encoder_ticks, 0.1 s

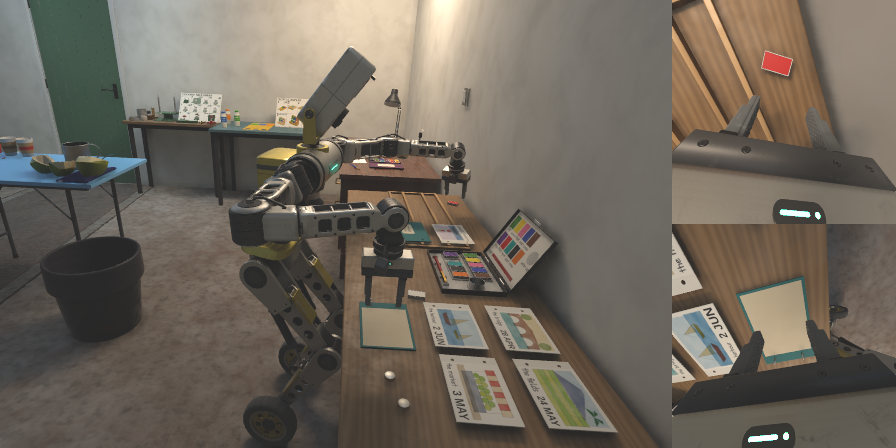R joints 116 90 -112 113 -89 93 -78, 343 -426 97, 0 0 -100, -98 -19 0, 60. L joints 87 57 -86 52 73 -82 -115, 538 558 75, 11 27 -96, 93 -37 0, 65. Torso joints 312. Base. Camera 402 -1204 596, -21 90 -38, 97 24 4
3366,3072,774,3333,1040,3112,1160,60,3035,2692,1067,2640,2877,1111,740,65,312,0,0,2048

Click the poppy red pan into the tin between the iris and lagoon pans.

3366,3071,774,3333,1040,3112,1160,60,3022,2669,1081,2505,2880,1161,608,65,312,0,0,2048
